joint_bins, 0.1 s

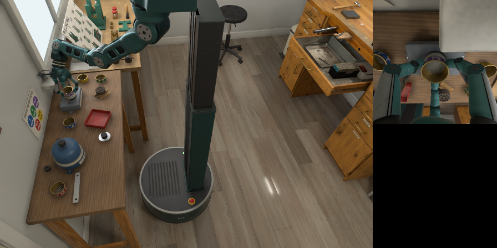R joints 32 45 47 40 -94 88, 559 -222 85, 0 -1 -100, -47 -88 0, 52, tips 0 -34 152, 30 17 152, -29 17 152. Torso joints 775. Base. Camera 83 871 1048, -10 -63 -77, -99 13 2

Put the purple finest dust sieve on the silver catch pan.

128 128 128 128 128 128 64 128 128 128 128 128 128 128 128 128 128 128 128 128
